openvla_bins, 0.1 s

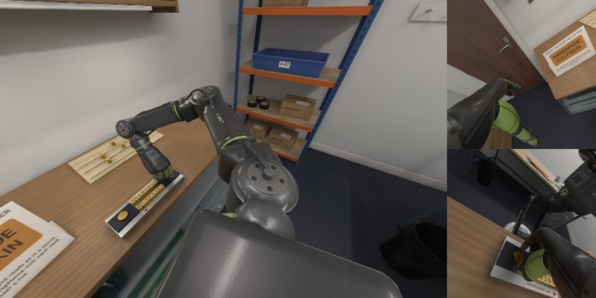R -234 106 612, -1 73 68, 78 43 -45, 12, tips 13 28 124, 16 65 125, 6 43 71, -10 40 63, -21 40 56. L -429 346 -93, 0 74 67, 94 23 -25, 96, tips 15 12 123, 21 -106 124, 4 -106 125, -13 -107 122, -28 -104 102. Base. Head -70 42. Camera 538, 0 -74 -67

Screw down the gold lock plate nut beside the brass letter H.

128 128 128 127 157 155 0 128 128 128 128 128 128 128 128 128 128 128 128 129 129 127 128 128 128 128 128 128 255 128 128 128 128 128 128 128 128 128 128 128 128 128 128 128 128 128 128 128 128
